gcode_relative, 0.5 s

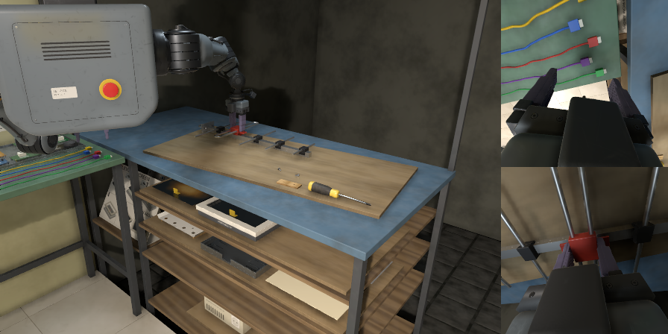R 568 -584 64, 0 0 -100, 87 49 0, 43. L 568 13 91, 0 0 -100, 0 -100 0, 94. Base. Camera -1044 -26 568, 86 -33 -38, -36 -93 0

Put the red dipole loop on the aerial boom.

T1 G91 G1 X0.1 Y0.0 Z-12.3 A0.0 B0.0 C0.0 S33.0
